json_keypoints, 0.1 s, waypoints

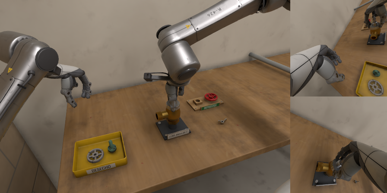R 536 43 126, 1 1 -100, 91 -41 0, 41, tips 14 23 134, 26 79 135, 6 81 135, -11 44 62. L 594 353 192, 0 0 -100, -78 63 0, 39, tips 14 -23 134, 25 -78 135, 7 -79 135, -11 -44 71. Base. Camera 57 262 510, 81 -20 -55, -29 -96 -7
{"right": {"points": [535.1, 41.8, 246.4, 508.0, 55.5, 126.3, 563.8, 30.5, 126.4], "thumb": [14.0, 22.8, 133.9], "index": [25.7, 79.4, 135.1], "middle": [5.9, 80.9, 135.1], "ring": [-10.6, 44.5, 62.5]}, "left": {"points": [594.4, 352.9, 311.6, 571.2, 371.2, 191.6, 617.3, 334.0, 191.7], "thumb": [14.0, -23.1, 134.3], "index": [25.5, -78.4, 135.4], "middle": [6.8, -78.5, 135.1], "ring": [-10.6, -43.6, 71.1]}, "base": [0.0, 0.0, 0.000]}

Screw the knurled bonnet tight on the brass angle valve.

{"right": {"points": [534.4, 42.2, 246.3, 525.0, 64.3, 126.4, 544.6, 21.4, 126.2], "thumb": [16.0, 51.3, 125.8], "index": [23.7, 64.4, 132.1], "middle": [5.8, 64.3, 130.2], "ring": [-10.6, 45.5, 60.4]}, "left": {"points": [594.0, 351.5, 312.0, 571.2, 370.5, 192.0, 617.2, 333.2, 192.0], "thumb": [14.1, -22.9, 134.3], "index": [25.5, -78.7, 135.4], "middle": [6.7, -78.6, 135.1], "ring": [-10.6, -43.5, 71.2]}, "base": [-0.1, 0.2, 0.000]}
